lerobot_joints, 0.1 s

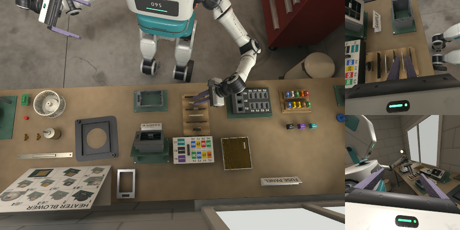R joints 13 55 37 111 -36 90 -16, 320 -276 341, 14 99 -7, 93 -16 -33, 128. L joints 41 53 -20 97 -89 97 -47, 484 268 66, 13 -54 -83, -97 -24 0, 18. Torso joints 296. Base. Camera 805 209 1095, -21 -5 -98, -20 98 0
{"right_j1.pos": 12.6, "right_j2.pos": 55.4, "right_j3.pos": 37.1, "right_j4.pos": 110.5, "right_j5.pos": -35.9, "right_j6.pos": 90.4, "right_j7.pos": -16.3, "right_grip.pos": 100, "left_j1.pos": 41.1, "left_j2.pos": 52.5, "left_j3.pos": -19.6, "left_j4.pos": 97.3, "left_j5.pos": -89.4, "left_j6.pos": 96.8, "left_j7.pos": -47.4, "left_grip.pos": 14, "t1.pos": 296.4, "forward.pos": 0.0, "left.pos": 0.0, "turn_left.pos": 0.0}

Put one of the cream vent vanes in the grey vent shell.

{"right_j1.pos": 12.6, "right_j2.pos": 55.4, "right_j3.pos": 37.1, "right_j4.pos": 110.5, "right_j5.pos": -35.9, "right_j6.pos": 90.4, "right_j7.pos": -16.3, "right_grip.pos": 100, "left_j1.pos": 40.2, "left_j2.pos": 52.6, "left_j3.pos": -19.6, "left_j4.pos": 97.3, "left_j5.pos": -89.7, "left_j6.pos": 96.1, "left_j7.pos": -48.0, "left_grip.pos": 14, "t1.pos": 296.3, "forward.pos": 0.2, "left.pos": 0.1, "turn_left.pos": 0.0}
